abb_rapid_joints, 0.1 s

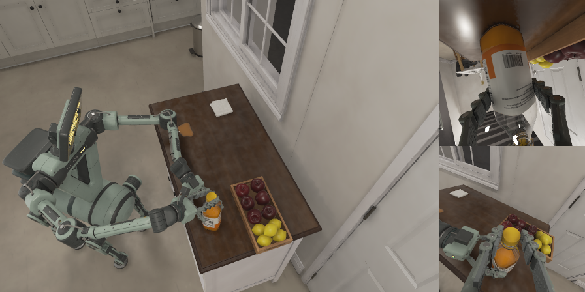R joints 109 21 -84 43 -47 63 -42, 784 -16 1153, 39 79 -47, 90 -44 0, 39. L joints 85 31 -75 90 39 -38 47, 788 -8 1013, 84 -49 -24, 50 87 0, 79. Torso joints 268. Camera 1017 -536 2226, -22 56 -80, 93 37 1
T_ROB_R: MoveAbsJ [109.3,20.5,-83.8,42.8,-47.3,63.1,-41.8], vmax, fine, tool0;
T_ROB_R: g_MoveTo 39.1;
T_ROB_L: MoveAbsJ [84.6,31.3,-75.0,89.7,38.7,-37.6,47.2], vmax, fine, tool0;
T_ROB_L: g_MoveTo 79.3;
Set_torso [267.9];

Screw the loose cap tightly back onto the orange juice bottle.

T_ROB_R: MoveAbsJ [109.0,20.9,-83.8,43.5,-47.4,62.7,-41.8], vmax, fine, tool0;
T_ROB_R: g_MoveTo 25.7;
T_ROB_L: MoveAbsJ [84.7,31.3,-75.1,89.7,38.8,-37.6,47.2], vmax, fine, tool0;
T_ROB_L: g_MoveTo 58.3;
